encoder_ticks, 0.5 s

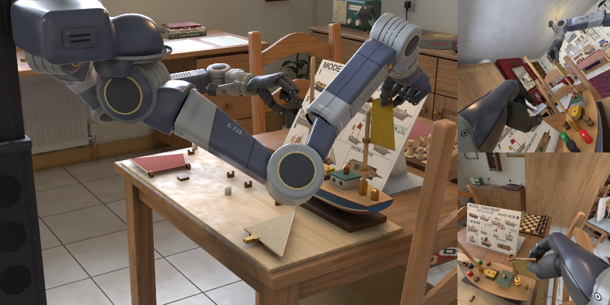R joints 44 67 -34 75 68 -84 21, 614 -265 308, 5 57 -82, 100 -2 5, 0, tips 15 40 124, 24 55 125, 6 55 125, -10 42 56, -22 42 51. L joints 39 56 -63 65 129 -51 -80, 625 66 213, 32 -70 -64, -27 58 -77, 9, tips 15 -29 125, 15 -64 125, 7 -43 74, -10 -40 66, -21 -40 59. Torso joints 522. Base. Camera -359 -1230 651, 50 81 -32, 85 -52 -1
2552,2816,1661,2901,2826,1088,2285,0,15,40,124,24,55,125,6,55,125,-10,42,56,-22,42,51,2494,2682,1327,2791,3521,1472,1136,9,15,-29,125,15,-64,125,7,-43,74,-10,-40,66,-21,-40,59,522,0,0,2048

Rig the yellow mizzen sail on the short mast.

2556,2794,1657,2907,2818,1098,2274,0,15,50,120,23,50,124,6,51,123,-11,43,55,-22,42,51,2494,2682,1327,2792,3521,1472,1136,9,16,-29,125,15,-64,125,7,-43,73,-10,-40,65,-21,-40,59,522,0,0,2048
